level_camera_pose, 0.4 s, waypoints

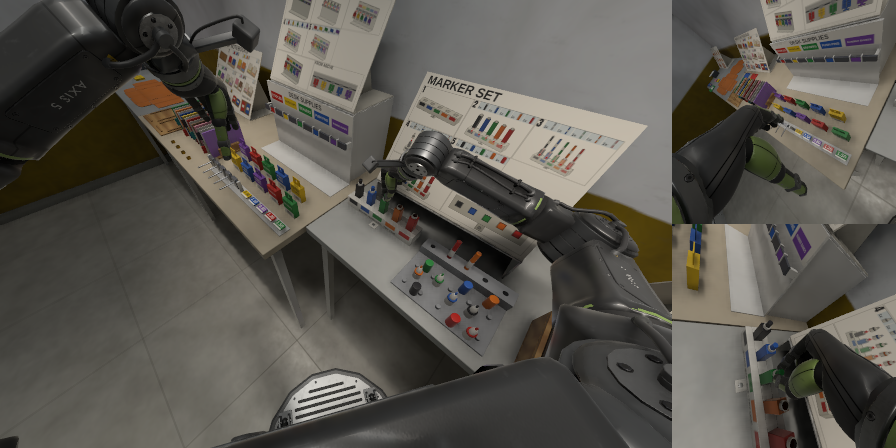R 141 421 476, 0 100 3, -13 -3 99, 1, tips 16 34 124, 16 55 126, 7 46 63, -10 43 56, -22 42 51. L -211 223 420, 0 100 0, 21 0 -98, 96, tips 15 12 123, 21 -106 124, 4 -106 125, -13 -107 122, -28 -104 102. Base. Camera 523, 0 75 66, 100 0 0
R535605369500600503487497599001t500500500i500500500m500500500r500500500l500500500 L447556355500600500521500402096t500500500i500500500m500500500r500500500l500500500 B500500500

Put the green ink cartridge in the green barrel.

R535605369500600503487497599006t500496500i499505500m500499501l501499500
